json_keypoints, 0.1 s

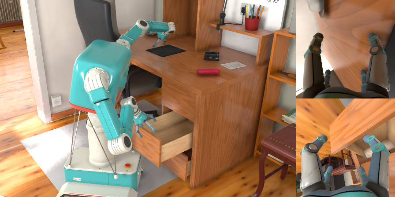R 304 -55 530, 48 23 -85, 54 68 49, 112, tips 0 -63 123, 62 0 123, 0 63 123, -62 0 123. L 247 907 795, -56 58 -59, 80 20 -57, 126, tips 0 73 123, 73 0 123, 0 -73 123, -73 0 123. Camera 524 -1731 1548, -12 89 -44, 99 13 0
{"right": {"points": [246.4, -82.4, 631.6, 267.9, -99.8, 497.4, 339.8, -10.0, 562.4], "thumb": [0.0, -62.7, 123.3], "index": [62.2, 0.0, 123.3], "middle": [0.0, 62.8, 123.1], "ring": [-62.2, 0.0, 123.3]}, "left": {"points": [314.2, 837.4, 866.2, 305.7, 921.8, 754.2, 188.6, 893.2, 836.8], "thumb": [0.0, 72.7, 123.1], "index": [72.8, 0.0, 123.1], "middle": [0.0, -72.8, 123.1], "ring": [-72.8, 0.0, 123.1]}}

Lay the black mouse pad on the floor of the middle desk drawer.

{"right": {"points": [246.5, -82.4, 631.6, 268.1, -99.5, 497.6, 339.7, -10.2, 562.2], "thumb": [0.0, -62.8, 123.3], "index": [62.8, 0.0, 123.5], "middle": [0.0, 62.0, 123.9], "ring": [-62.8, 0.0, 123.5]}, "left": {"points": [314.9, 837.5, 856.1, 306.6, 921.7, 743.9, 189.5, 893.5, 826.6]}}
